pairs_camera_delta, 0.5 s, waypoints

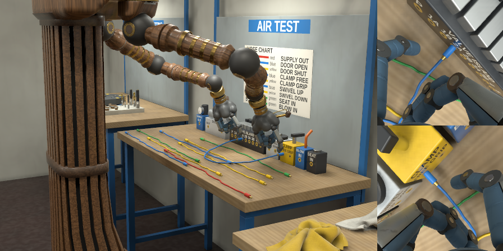R 382 97 2268, 36 86 36, -83 47 -31, 0, tips 0 35 115, 36 0 177, 0 -7 139, -37 0 177. L 224 35 2566, 35 86 38, 80 -49 36, 0, tips 0 -35 115, 56 0 179, 0 7 139, -55 0 179. Base. Camera 628, 0 -98 -20

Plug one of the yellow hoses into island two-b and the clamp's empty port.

R: position x=-39 y=-23 z=-58 rotation rx=-0.7 ry=+15.7 rz=+5.6 thumb thumb_x=+0 thumb_y=+0 thumb_z=+7 index index_x=+21 index_y=+0 index_z=+2 middle middle_x=+0 middle_y=-8 middle_z=-11 ring ring_x=-23 ring_y=+0 ring_z=+2 | L: position x=-58 y=-31 z=-17 rotation rx=-1.6 ry=-17.8 rz=-1.1 thumb thumb_x=+0 thumb_y=+0 thumb_z=+7 index index_x=+9 index_y=+0 index_z=+0 middle middle_x=+0 middle_y=+8 middle_z=-11 ring ring_x=-10 ring_y=+0 ring_z=+0 | base forward=+0 left=+0 turn_left=+0.0
